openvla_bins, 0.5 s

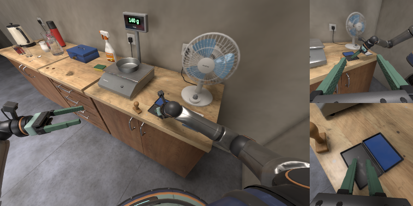R 22 43 690, -22 8 97, 94 -25 23, 22. L -289 44 435, 93 -21 30, 37 48 -80, 80. Camera 1413, 0 -70 -72

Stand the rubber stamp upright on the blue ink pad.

95 86 83 146 125 135 179 128 128 128 128 128 128 255
